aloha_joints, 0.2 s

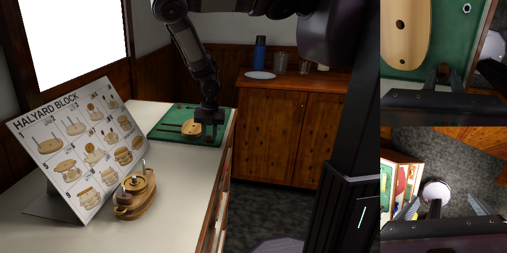R joints 137 34 -123 108 -76 35 157, 457 -165 1242, 0 0 -100, 0 -100 0, 110. L joints 41 92 -97 121 -38 -24 86, 219 374 880, 1 -1 -100, -36 -93 0, 28. Torso joints 879. Base. Camera -689 613 1371, 89 -16 -42, -18 -98 0
[0.724, 1.602, -1.686, 2.116, -0.662, -0.416, 1.505, 0.25, 2.393, 0.600, -2.142, 1.882, -1.320, 0.605, 2.736, 1.00, 0.879, 0.000, 0.000, 0.000]

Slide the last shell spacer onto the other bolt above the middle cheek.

[0.724, 1.602, -1.686, 2.116, -0.662, -0.415, 1.506, 0.00, 2.393, 0.600, -2.141, 1.882, -1.320, 0.605, 2.737, 1.00, 0.879, 0.000, 0.000, 0.000]
